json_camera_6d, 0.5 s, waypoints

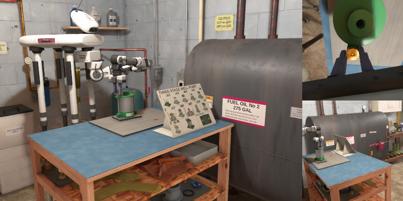R -225 -50 1862, 1 98 21, 86 10 -50, 28. Base. Camera 542, -1 -98 -21
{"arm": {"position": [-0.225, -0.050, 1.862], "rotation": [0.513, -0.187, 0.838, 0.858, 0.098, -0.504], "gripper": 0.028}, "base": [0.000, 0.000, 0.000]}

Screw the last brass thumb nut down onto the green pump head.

{"arm": {"position": [-0.225, -0.050, 1.862], "rotation": [0.997, 0.005, -0.075, -0.074, 0.212, -0.974], "gripper": 0.022}, "base": [0.000, 0.000, 0.000]}
